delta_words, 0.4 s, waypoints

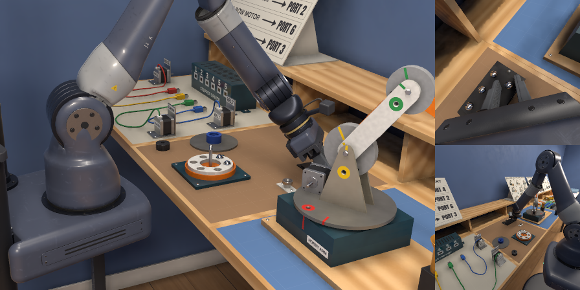R 266 550 1210, 63 76 -15, -23 -1 -97, 30. Camera 573, 1 38 93, 100 -3 0

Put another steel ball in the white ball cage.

R right 0 tipaway 0 close 22
